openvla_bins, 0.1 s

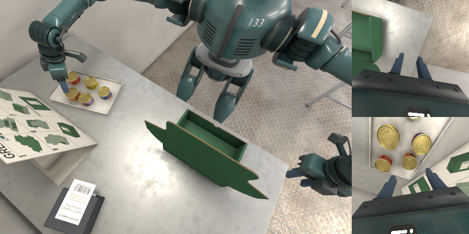R -449 -142 659, -29 50 82, 40 84 -37, 78. L 359 182 482, -6 44 90, 84 50 -19, 34. Base. Camera 670, 6 -43 -90

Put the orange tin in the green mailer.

127 129 130 128 128 128 180 128 128 128 128 128 128 79 128 128 128
